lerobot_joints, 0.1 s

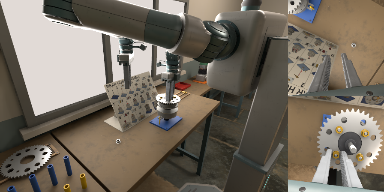R joints 82 3 -99 123 -102 86 -68, 355 77 184, 0 1 -100, 16 -99 0, 22. L joints 120 62 -123 133 96 -76 -69, 440 316 297, 0 0 -100, -70 72 0, 27. Torso joints 868. Base. Camera -228 752 579, 71 -58 -40, -63 -78 1
{"right_j1.pos": 82.3, "right_j2.pos": 3.2, "right_j3.pos": -98.7, "right_j4.pos": 123.1, "right_j5.pos": -101.9, "right_j6.pos": 86.4, "right_j7.pos": -68.2, "right_grip.pos": 17, "left_j1.pos": 120.5, "left_j2.pos": 61.6, "left_j3.pos": -123.0, "left_j4.pos": 133.3, "left_j5.pos": 96.2, "left_j6.pos": -76.3, "left_j7.pos": -68.8, "left_grip.pos": 21, "t1.pos": 867.7, "forward.pos": 0.0, "left.pos": 0.0, "turn_left.pos": 0.0}

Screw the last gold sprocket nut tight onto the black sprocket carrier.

{"right_j1.pos": 85.0, "right_j2.pos": 2.8, "right_j3.pos": -101.0, "right_j4.pos": 122.8, "right_j5.pos": -100.5, "right_j6.pos": 83.1, "right_j7.pos": -106.4, "right_grip.pos": 17, "left_j1.pos": 120.5, "left_j2.pos": 61.6, "left_j3.pos": -123.0, "left_j4.pos": 133.3, "left_j5.pos": 96.2, "left_j6.pos": -76.3, "left_j7.pos": -68.8, "left_grip.pos": 21, "t1.pos": 867.7, "forward.pos": 0.0, "left.pos": 0.0, "turn_left.pos": 0.0}
